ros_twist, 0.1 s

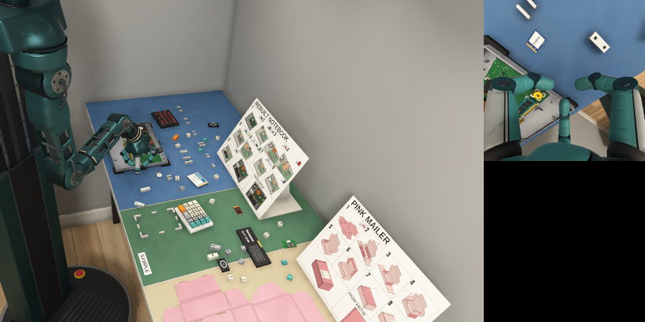R 142 340 44, 0 0 -100, -52 -85 0, 37, tips 0 -27 136, 23 13 136, -23 13 136. Base. Camera 821 -805 1139, -19 77 -61, 93 33 14

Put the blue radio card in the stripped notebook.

twist: {linear: {x: -0.003, y: -0.004, z: -0.001}, angular: {x: 0.00, y: 0.00, z: 0.00}}
gripper: {position: 0.037}
thumb: {thumb_x: 0.000, thumb_y: 0.000, thumb_z: 0.000}
index: {index_x: 0.000, index_y: 0.000, index_z: 0.000}
middle: {middle_x: 0.000, middle_y: 0.000, middle_z: 0.000}
cmd_vel: {linear: {x: 0.221, y: 0.003}, angular: {z: 0.35}}
